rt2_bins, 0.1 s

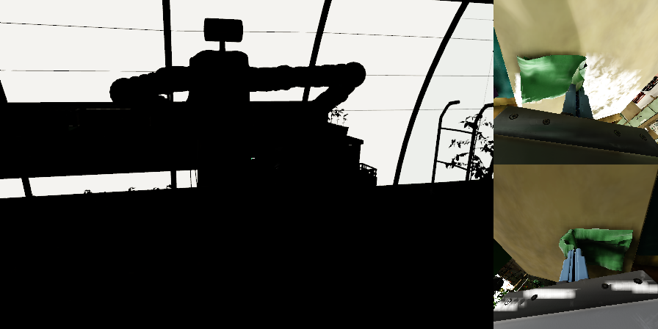R 798 19 888, 39 21 -90, -92 1 -40, 2. L 805 105 889, 38 -21 -90, 92 0 39, 3. Base. Camera 2051 -315 1282, -95 22 -23, 22 97 1

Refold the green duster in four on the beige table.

0 122 128 126 128 123 128 254 122 128 125 128 121 128 253 128 128 128
